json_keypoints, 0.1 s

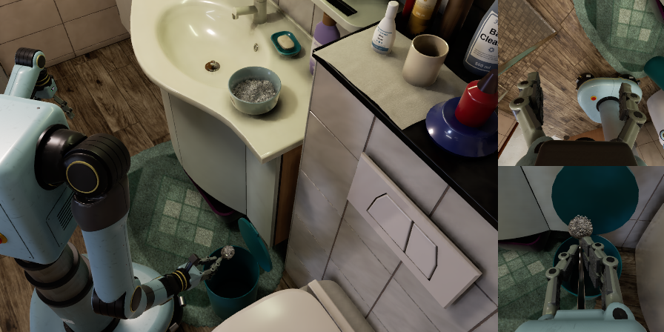R 212 -386 416, 74 -51 -44, -57 -82 -1, 5. L 494 241 677, -4 0 -100, 0 -100 0, 104. Camera -391 -639 1827, 58 13 -81, 23 -97 0
{"right": {"points": [123.0, -325.3, 469.4, 218.9, -375.7, 416.3, 204.4, -396.6, 416.1]}, "left": {"points": [499.2, 241.5, 796.4, 493.9, 179.4, 676.7, 493.8, 303.4, 676.5]}}

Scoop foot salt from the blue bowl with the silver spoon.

{"right": {"points": [123.7, -325.4, 449.6, 218.1, -378.0, 396.5, 206.8, -394.4, 396.3]}, "left": {"points": [498.0, 240.3, 769.4, 491.0, 178.6, 649.4, 490.9, 302.6, 649.8]}}
